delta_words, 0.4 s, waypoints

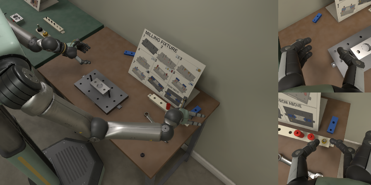R 227 1070 647, 35 76 55, 90 -10 -43, 27, tips 0 -23 145, 23 103 129, 0 22 147, -23 100 131. L -307 1006 1007, 66 68 32, 25 21 -95, 72, tips 0 45 145, 23 -44 147, 0 -44 147, -23 -44 147. Base. Camera 1158, 0 81 59, 100 0 0

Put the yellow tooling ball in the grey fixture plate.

R right 2 down 10 away 1 ccw 1 tipleft 1 open 1t500500500i500500500m500500500r500503497 L left 44 up 19 away 93 tipnear 7 ccw 27 tipright 8 open 1t500500500i500500500m500500500r500500500 B500500500
